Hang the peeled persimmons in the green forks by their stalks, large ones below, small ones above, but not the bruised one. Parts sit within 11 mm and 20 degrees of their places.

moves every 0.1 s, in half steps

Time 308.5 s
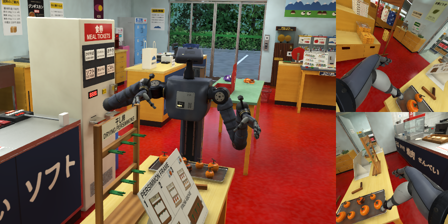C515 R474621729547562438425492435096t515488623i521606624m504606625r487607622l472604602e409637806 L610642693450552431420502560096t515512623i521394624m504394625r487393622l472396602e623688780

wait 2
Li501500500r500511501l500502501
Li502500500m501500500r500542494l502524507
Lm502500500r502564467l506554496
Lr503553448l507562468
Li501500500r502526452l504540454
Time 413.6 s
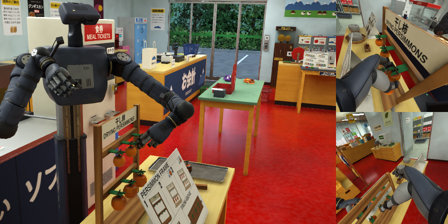C515 R418563564578562495500492400096t515488623i521606624m504606625r487607622l472604602e344606574 L478621583438572531540496591036t515478624i524427625m506428625r490458556l478459551e507596667

Lt499500500i500500501m500500501
Lt500502500i500498500m500498500
Lt500502500i500497500m500497500
Lt500503500i500496499m500496499
Lt500506500i500494500m500494500r500501502l500501501
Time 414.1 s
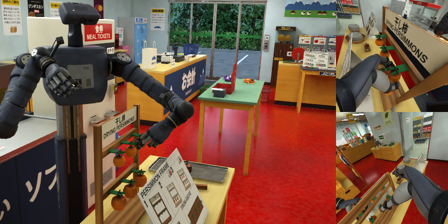C515 R418563564578562495500492400096t515488623i521606624m504606625r487607622l472604602e344606574 L478622583438572531540496591043t515482624i524423625m506424625r490458556l478459551e507596667

L500500500i500496500r500503503l501503503
Lr500501506l501502505
Lt500501500r500501504l500501503
Lr500500504l500500502
L506500497l500499503
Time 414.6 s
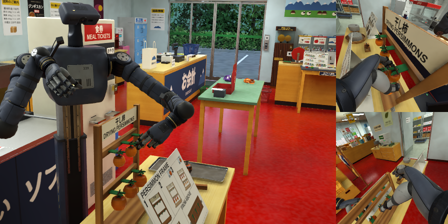C515 R418563564578562495500492400096t515488623i521606624m504606625r487607622l472604602e344606574 L478622583438572531540496591051t515486624i524420625m506420625r490460562l478461556e507596667

L521500491r500500502
L541498483r500500502l500499503
L561498473r500500502l500500502
L566490494500494500500r500500502
L559476538500482500500
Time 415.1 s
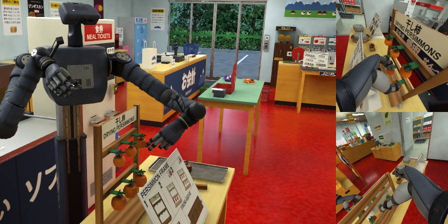C515 R418564563578562495500492400096t515488623i521606624m504606625r487607622l472604602e344606574 L491620580436572529537496593051t515486624i524420625m506420625r490460565l478460559e507592661

L551466576500472500500t500508500i500492500m500492500l501501500e547502613
L541462598500470500500t500510500i500490500m500490500
L531462597500472500500
L523466582500474500500
L518474561500480500500
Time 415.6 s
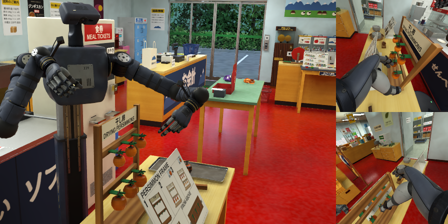C515 R418563564578562495500492400096t515488623i521606624m504606625r487607622l472604602e344606574 L500611603432572511512496599070t515496624i524410625m506411625r490460566l479461559e516591693

L514482543502486501500
L508490527501492503500
hold
L501500503500500500500
hold
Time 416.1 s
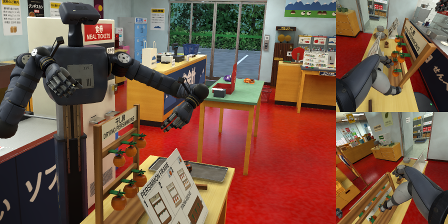C515 R418563564578562495500492400096t515488623i521606624m504606625r487607622l472604602e344606574 L502609607431572508507496600071t515496624i524410625m506410625r490460566l479461559e517589703

hold
hold
hold
hold
hold
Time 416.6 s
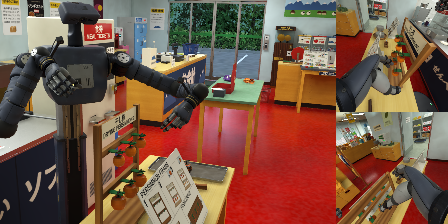C515 R418563564578562495500492400096t515488623i521606624m504606625r487607622l472604602e344606574 L502609607431572508507496600071t515496624i524410625m506410625r490460566l479461559e517589703

hold
hold
hold
hold
hold
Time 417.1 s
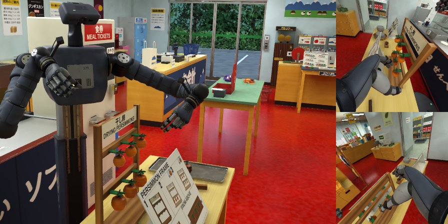C515 R418563564578562495500492400096t515488623i521606624m504606625r487607622l472604602e344606574 L502609607431572508507496600071t515496624i524410625m506410625r490460566l479461559e517589703

done
